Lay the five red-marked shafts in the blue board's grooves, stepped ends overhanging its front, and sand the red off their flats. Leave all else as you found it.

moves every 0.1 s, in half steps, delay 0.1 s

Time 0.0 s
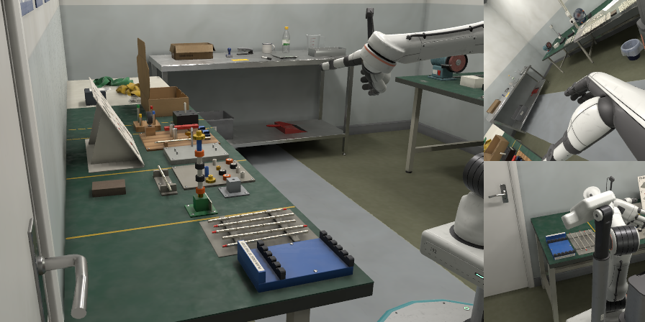C519 R578556613446529579584521549136t521485675i530648677m506649678r482650673l460647646e685534563

hold
Ri499500500m500498500
Ri497500500m500473498r500485502l500497502
Ri494500500m501437479r501441491l502469509
Ri493500499m502422446r502416458l509424494
Rm503444439r503429424l511413455
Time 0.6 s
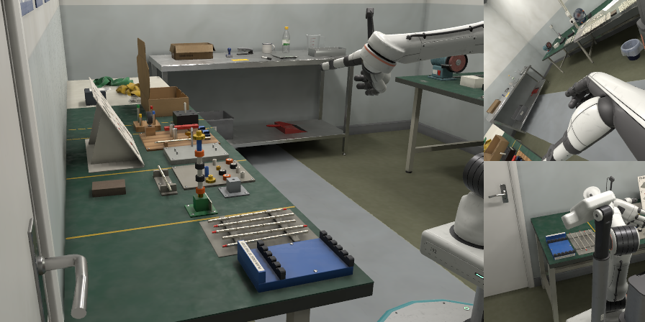C519 R578556613446529579584521549111t521484675i524647677m507585655r483590662l464610655e685534563

Rm502476456r501467433l506445432
Rm501495483r501494464l502484451
Rm500498491l501501481
Ri499501500m500500493r501500498l501501494
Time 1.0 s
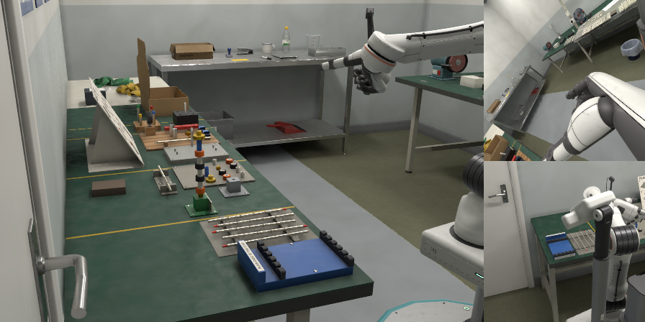C519 R578556613446529579584521549097t521484675i522643678m509562611r485557595l469554590e685534563

R499502499498498496500t500506501i499496500r501500499l501501495
R496508496497494492500t500511501i500490500l500501496
R493516490491488483500t500513501i500488500
R489526482485482472500t500513500i500489500
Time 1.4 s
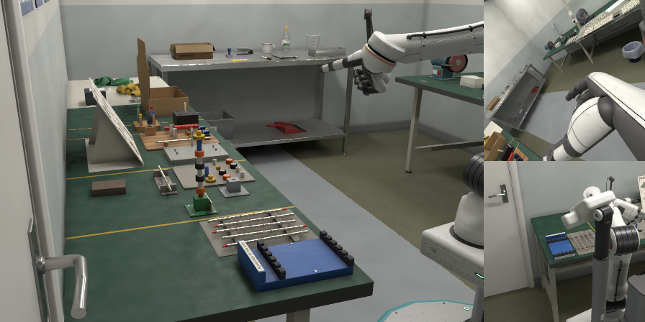C519 R577558612446533577584518551085t522493676i521635678m509562606r486557594l470555585e685534563

R485534472480474462500t500512500i500488500
R482542464479466455500t500513500i500488500
R483544457477460451500t500513500i500489500
R484544452474458451500t500512500i500488500
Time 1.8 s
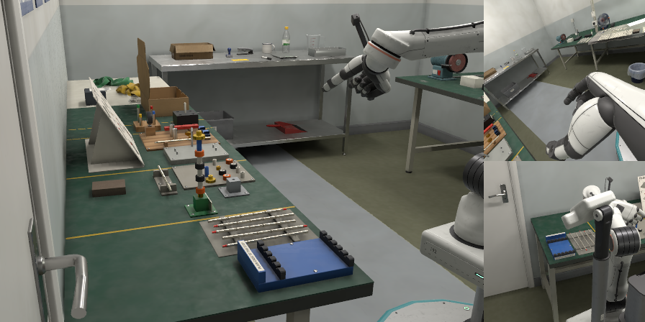C519 R573569603446564555571500570059t522511677i521619678m509562605r486557594l470555585e687534564

R488542448477456454500t500511500i500488500
R490542444479452455500t500510500i500488500
R492540441479450458500t500510500i500488500
R494536439480448460500t500509500i500488500
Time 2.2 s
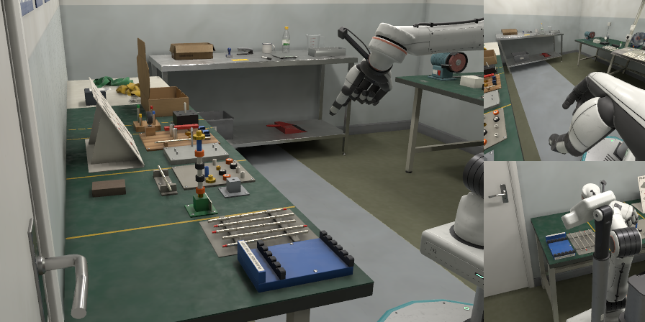C519 R572578591456585530547492588040t522522677i522606678m509562605r486557594l470555585e688534564

R498534435480446460500t500510500i500487500
R500532432480444462500t500510500i500487500
R503530432482442467500t500511500i501487500
R503526432483442468500t500511500i500493500
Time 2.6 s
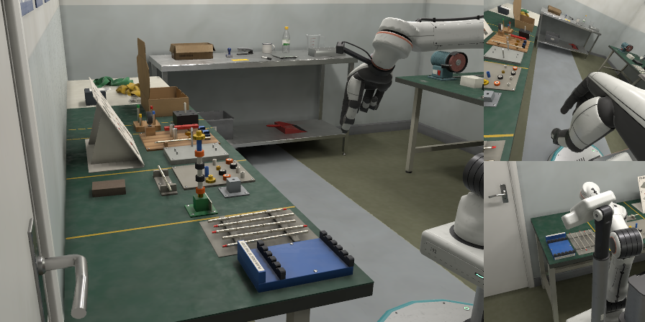C519 R572587576477597505506497600021t522534677i522591679m509562605r486557594l470555585e689534565

R506524432485440469500t500511500i500495500
R509522432485438472500t500507500
R510518433485438475500t500507498i501489497m500500498r500500498l501500498
R510518433486438476500t500501500i500500499m500500501r500500499l501500500
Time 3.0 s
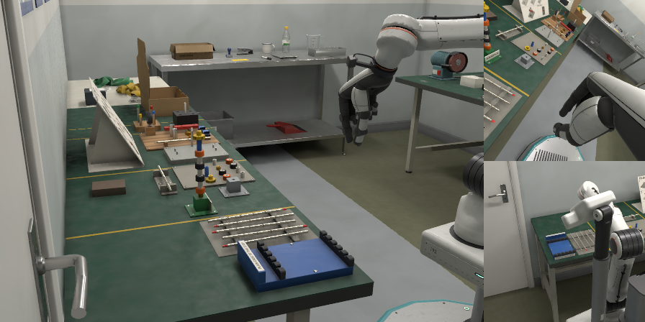C519 R576593558505599490457511590004t522547676i522582678m509562605r486557594l470555585e690535566

R510518433487436479500t500503499i501497499m500500501
R512516437487436482500t501512497i502491497m500500497r500501497l500501498
R515514437487434485500t502523492i504479492r500500496l501500496
R513512439487434488500t499498501i498506501m500500501r500500501l500500501
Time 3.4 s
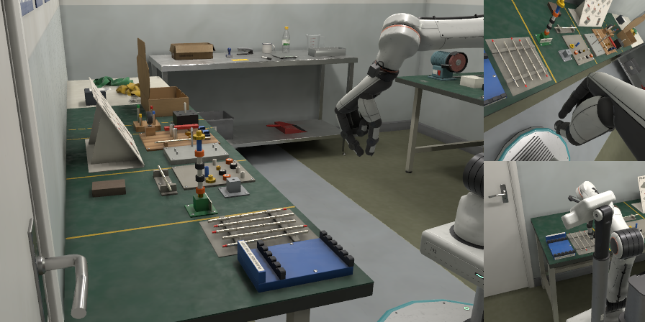C519 R579596544526596491422527557000t523556674i525573675m509562602r486557591l470556582e689535566

R512512440487436491500t499493503i498511503m500500503l500500502
R512514443488436492500l500500503
R512514443488434495500
R511514444487434496500
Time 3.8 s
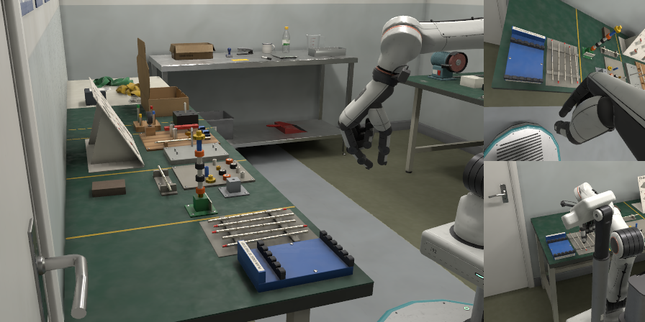C519 R582599533535594499408535517002t521549677i523583678m509562605r486557594l470556585e688534566

R507516446487434499500
R504518446487434502500
R504518446487434505500
R502518448486436506500
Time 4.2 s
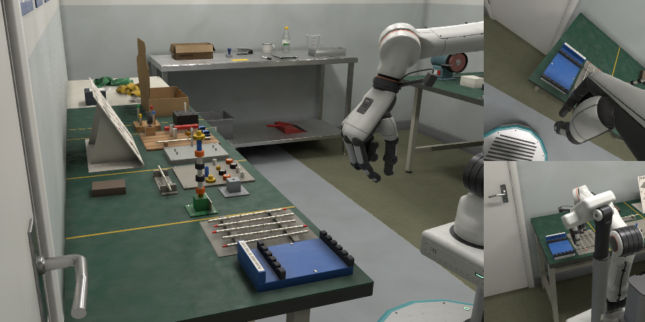C519 R583603520532594513414534462002t521549677i523583678m509562605r486557594l470556585e685534566

R501520446485436510500
R497522445485436513500
R494524445485436516500
R491526445485436519500
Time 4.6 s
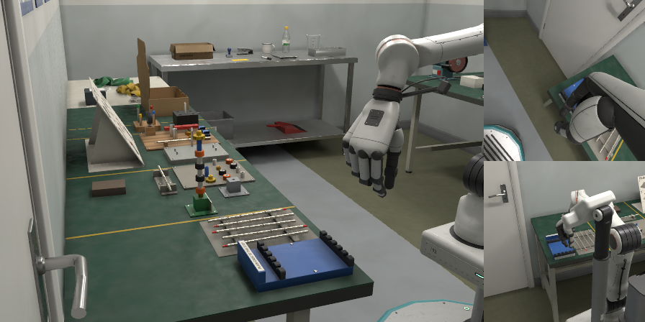C519 R582608508516597517441523422002t521549677i523583678m509562605r486557594l470556585e682533565

R487528444484438523500
R484528441482440525500
R480530440484442529500
R478532441483444533500
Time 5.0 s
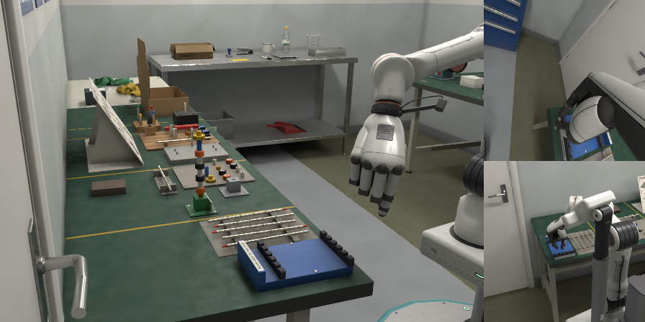C519 R577614494491599510480508402002t521549677i523583678m509562605r486557594l470556585e677533563

R477528446484450532500
R476524456487460529500
R482518469491472524500
R488512481492482517500
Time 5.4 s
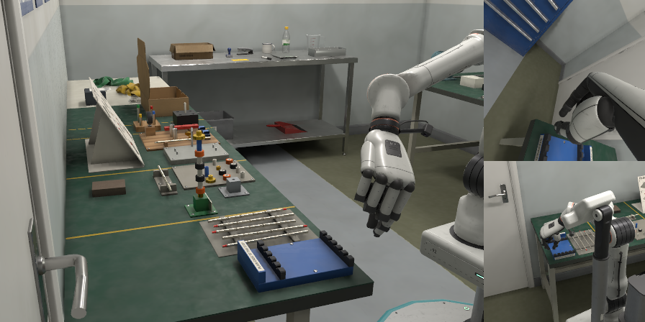C519 R571619483469595496511499401002t521549677i523583678m509562605r486557594l470556585e673533561

R495504490495492509500
hold
R500500500
hold
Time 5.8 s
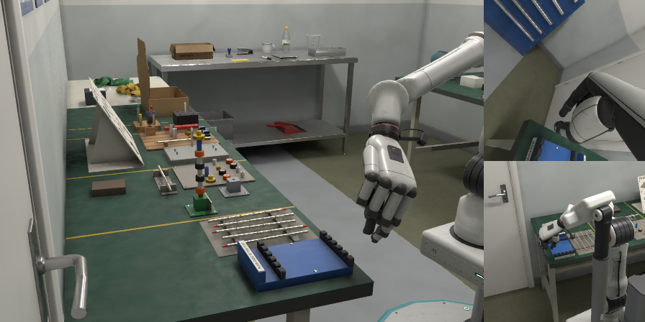C519 R570619481465593492515498401002t521549677i523583678m509562605r486557594l470556585e672533561

hold
B500498500
B501491501
B503482503
B504473504
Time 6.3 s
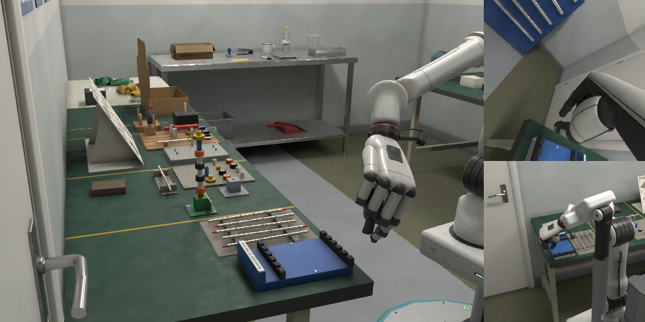C519 R569620483465593492515498401002t521549677i523583678m509562605r486557594l470556585e670533564

B505465506
B506458507
B508451508
B508445508
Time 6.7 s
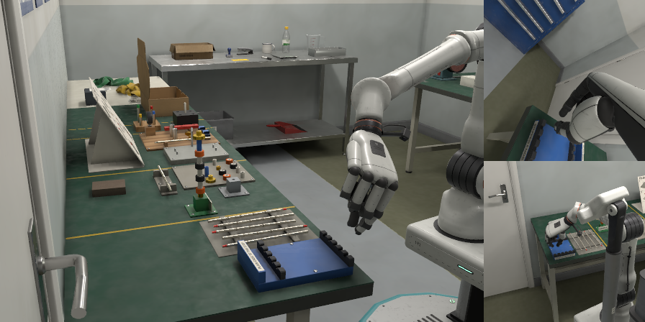C519 R562619492465593492517498401002t521549677i523583678m509562605r486557594l470556585e663533573

R500500503 B509440509
B510436510
B510434510
B510431511
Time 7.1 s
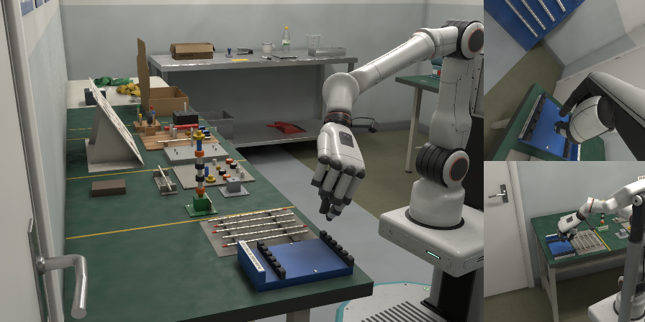C519 R546620512466593491520498402002t521549677i523583678m509562605r486557594l470556585e642533599

B510431511
B511431511
B510433510
B509437510
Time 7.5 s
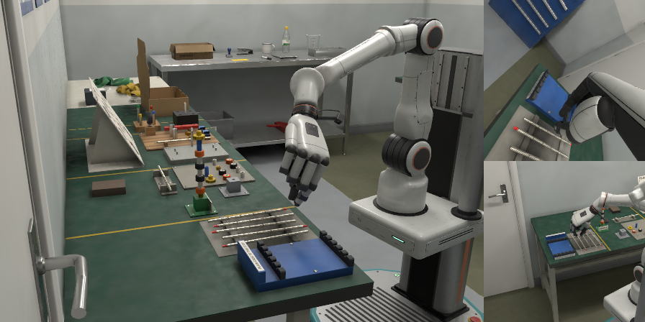C519 R530620532466593489523497403002t521549677i523583678m509562605r486557594l470556585e623533622

B509440509
B508445508
B507452508
B506458507
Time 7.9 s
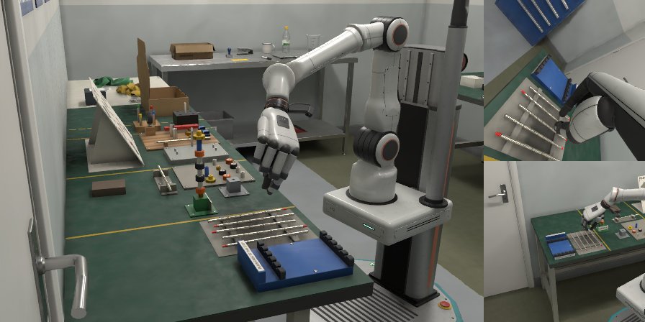C519 R516620548467594488526497403002t521549677i523583678m509562605r486557594l470556585e607533640

B506465505
B504474504
B503482503
B501491502
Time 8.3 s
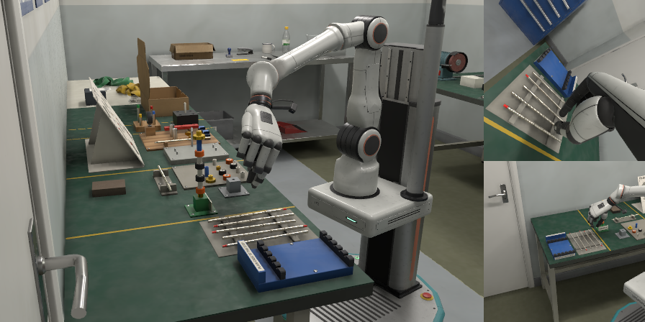C519 R507620557467594488527497404002t521549677i523583678m509562605r486557594l470556585e599533649

hold
hold
hold
hold
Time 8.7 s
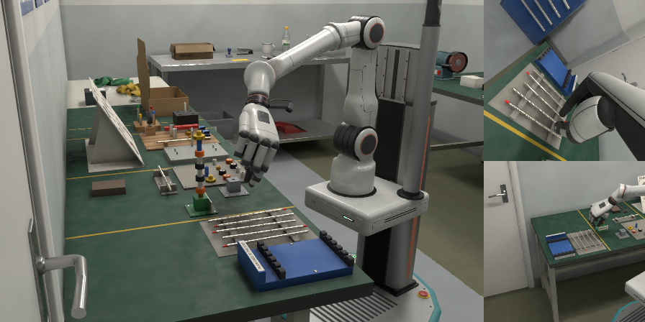C519 R507620557467594488527497404002t521549677i523583678m509562605r486557594l470556585e598533649

hold
R500506500
R500516500
R500528500
R500534500
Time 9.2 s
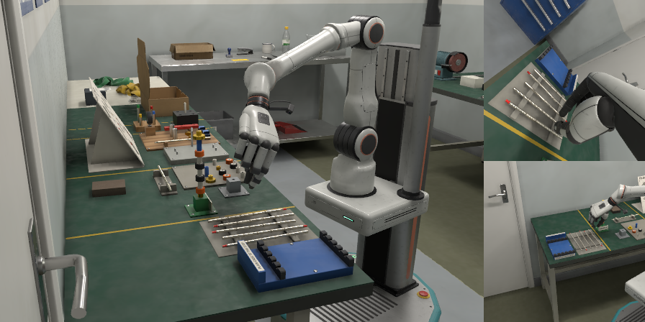C519 R507622557467594488527498404002t521549677i523583678m509562605r486557594l470556585e597533648

R500530500
R503522500
hold
hold
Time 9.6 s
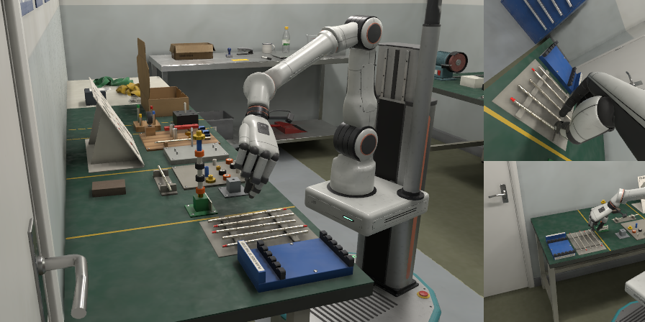C519 R507628557467594488527498404002t521549677i523583678m509562605r486557594l470556585e596533647

hold
hold
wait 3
R499510501
R499522499
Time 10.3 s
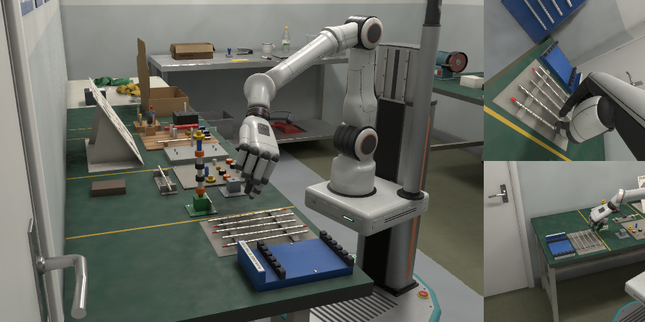C519 R507629557467593488527497404002t521549677i523583678m509562605r486557594l470556585e596533647

R499538499
R497548497500498503500
R497546497
R499538499
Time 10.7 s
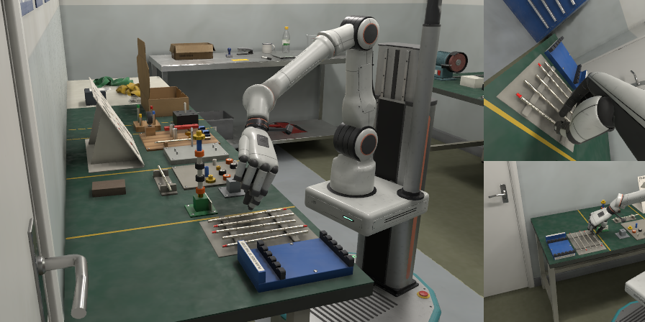C519 R506638556466593488528498404002t521549677i523583678m509562605r486557594l470556585e592533645

R500526500
R500518500
R500512500
R500510500
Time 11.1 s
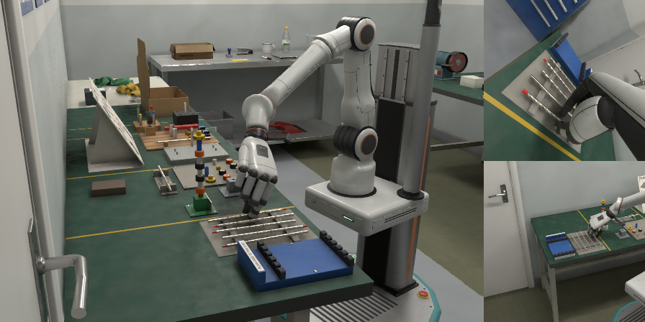C519 R506643556466593488528498404002t521549677i523583678m509562605r486557594l470556585e589533643

hold
hold
hold
R501500501t500506500i500496500
hold
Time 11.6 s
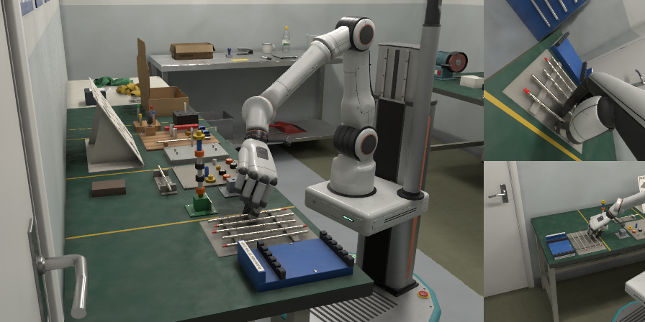C519 R506644556466593488528498404001t521550677i523583678m509562605r486557594l470556585e589533643

Rt500506500i500496500
Rt500500499
Rt501504499i501497499m500500499r500500499l500500499
Rt501507497i501493497m500500496r500500496l500500497
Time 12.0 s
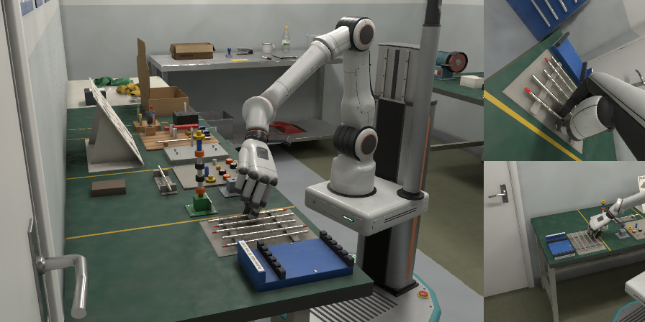C519 R506644556466593488528498404000t521553677i523580678m509562605r486557594l470556585e589533643

Rt501511497i501491497m500499495l501500496
Rt501507498i501494498m500500495r500500496l501501496
Rt500504499i500497499m500500495r500500496l501501496
Rm500500496r500500496
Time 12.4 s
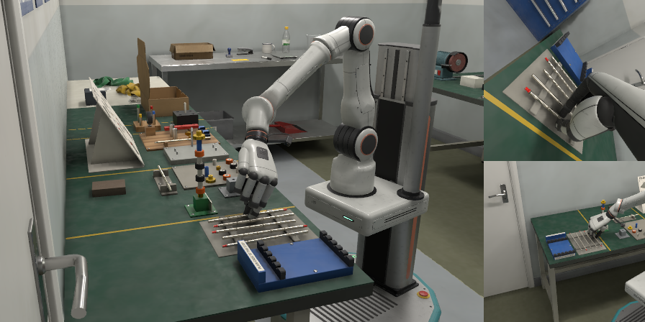C519 R506644556466593488528498404000t521554676i523579678m509562599r486557588l470556580e589533643

Rm500500496r499501496l500501497
Rm500500497
hold
R501492501
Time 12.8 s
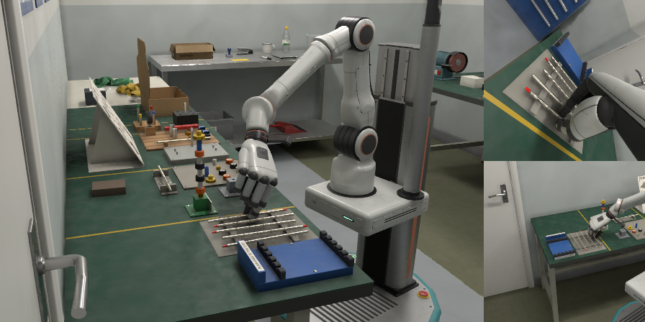C519 R506644556466593488528498404000t521554676i523580678m509562595r486558585l470558577e589533643

R501482501
R501466499
R503450494
R512446478497500500500i501496499r500501499
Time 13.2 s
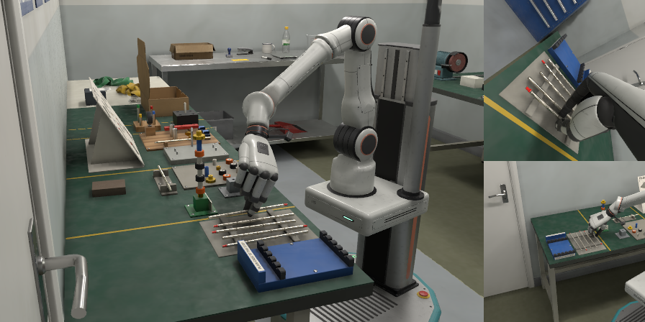C519 R506638555466593488528498404000t521554676i523580678m509562595r486558585l469558577e592533645

R525454452t501505499i501495499m500500499r500502499l500500499
R537472428496502499500t501506498i501494498m500501497r500502498l500501498
R544486412494502497500t501507498i501493498m500501496r500501497l500501497
R548496408494502497500t501508497i501492497m500501496r500501497
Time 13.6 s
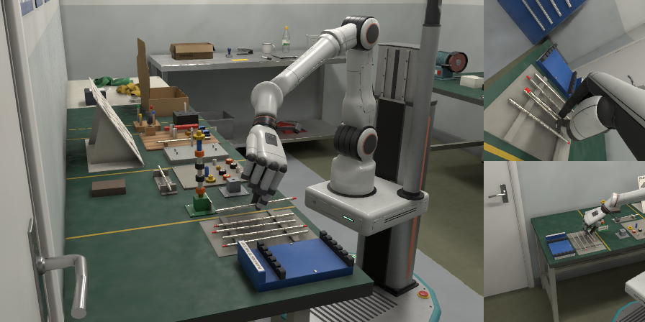C519 R514631540467593486527495404000t521554676i523579678m509563593r486560583l469558575e592533644

R549498406493502499500t501510497i501492497r500501497l500501498
R549500406490502499500t501509497m500500498r499502498
R550498405490500499500l501501499
R549500406491500497500l501500499
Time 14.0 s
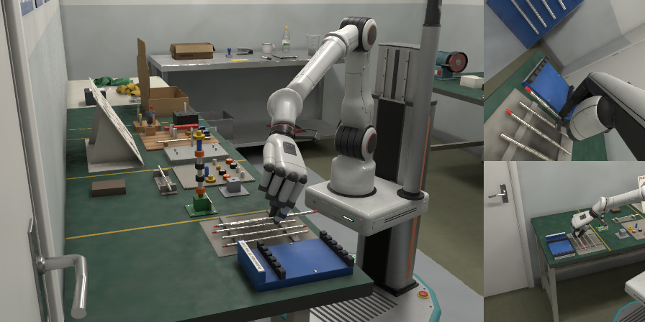C519 R525631519468593482526491404000t521555676i523579678m509564590r485561580l469560573e589534637

R549498406490502499500
R548498408490502499500
R546498409
R541504418493500499500
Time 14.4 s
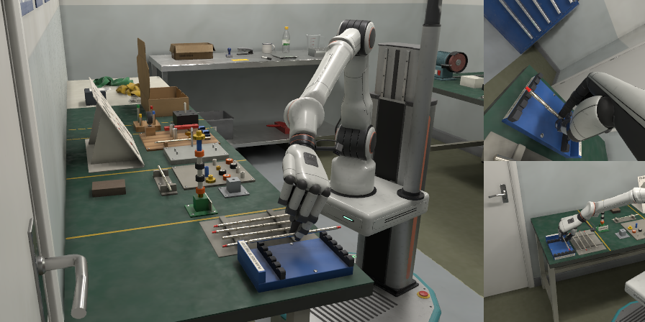C519 R535631499469593479524486404000t521555676i523579678m509564590r485561580l469559572e587536628

R536508429492500500500
R525512450
R516516471496500499500
R507512487
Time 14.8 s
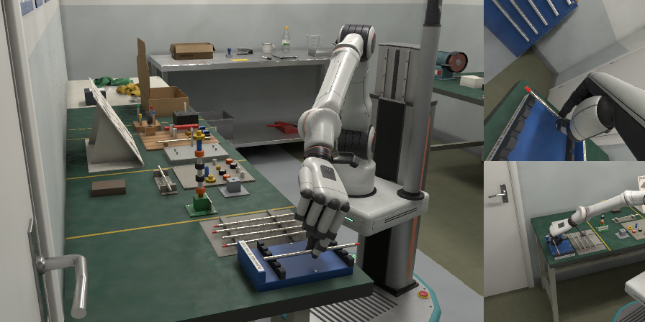C519 R541634487469592477524484404000t521555676i523579678m509564590r485561580l469559572e585538620

R501504499497500500500
hold
hold
hold
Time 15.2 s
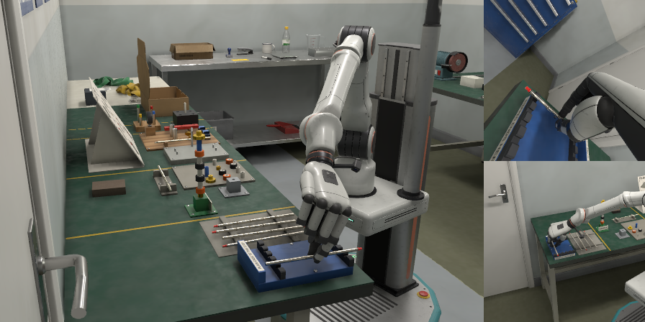C519 R541635486469592476524483404000t521555676i523579678m509564590r485561580l469559572e585539619

hold
hold
hold
R497496503
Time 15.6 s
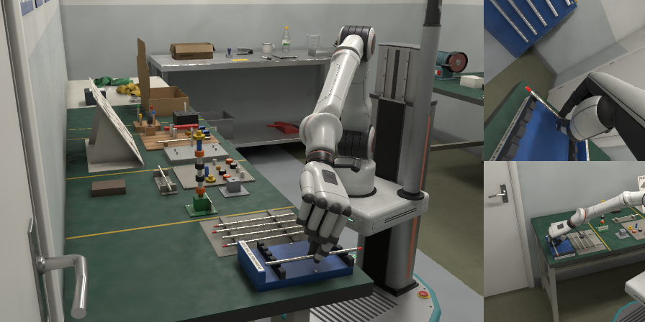C519 R541635486469592476524483404000t521555676i523579678m509564590r485561580l469559572e585539619

hold
hold
hold
R501500501496500499500
R500500503490498496500
